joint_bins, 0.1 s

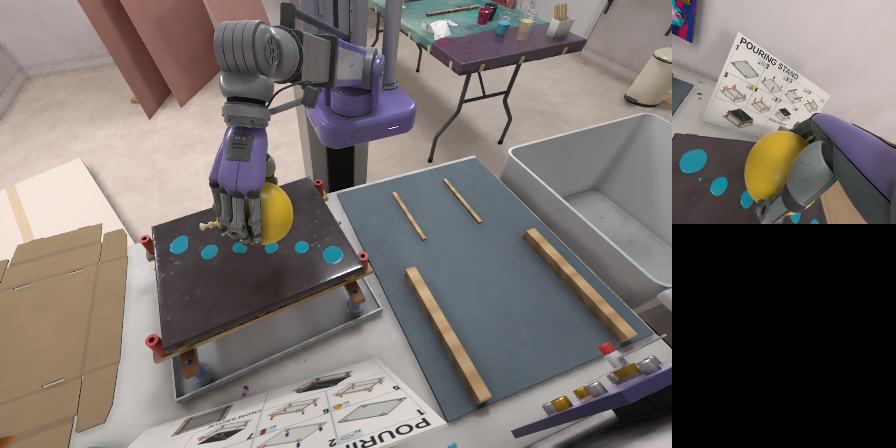R joints 36 115 134 5 -78 -8, 608 -364 270, 0 -1 -100, 89 -46 0, 89, tips 15 -5 122, 21 99 120, 4 98 122, -13 96 119, -28 95 102. Torso joints 513. Base. Camera 966 -353 639, -62 19 -76, 32 95 -3

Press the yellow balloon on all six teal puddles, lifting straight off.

120 127 120 122 131 137 202 128 128 128 128 128 128 128 128 128 128 128 128 128 128 128 128 128 128 128
